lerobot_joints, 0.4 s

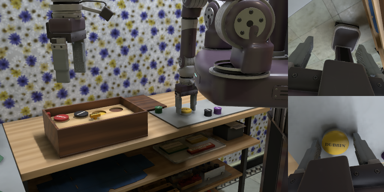R joints 64 25 79 73 -2 4 -10, 174 -425 31, -1 0 -100, -78 -62 0, 72. L joints 4 23 3 108 0 46 -4, 441 215 339, 0 0 -100, 0 -100 0, 94. Torso joints 787. Camera 176 853 484, 14 -95 -29, -99 -14 -1
{"right_j1.pos": 64.2, "right_j2.pos": 24.7, "right_j3.pos": 79.0, "right_j4.pos": 73.0, "right_j5.pos": -2.3, "right_j6.pos": 3.7, "right_j7.pos": -10.4, "right_grip.pos": 76, "left_j1.pos": 4.0, "left_j2.pos": 23.0, "left_j3.pos": 2.6, "left_j4.pos": 108.2, "left_j5.pos": -0.1, "left_j6.pos": 46.3, "left_j7.pos": -4.0, "left_grip.pos": 100, "t1.pos": 786.7}

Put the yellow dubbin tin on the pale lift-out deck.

{"right_j1.pos": 64.2, "right_j2.pos": 24.6, "right_j3.pos": 79.1, "right_j4.pos": 72.8, "right_j5.pos": -2.7, "right_j6.pos": 3.9, "right_j7.pos": -10.0, "right_grip.pos": 40, "left_j1.pos": 4.0, "left_j2.pos": 23.0, "left_j3.pos": 2.6, "left_j4.pos": 108.2, "left_j5.pos": -0.1, "left_j6.pos": 46.4, "left_j7.pos": -4.0, "left_grip.pos": 100, "t1.pos": 786.5}
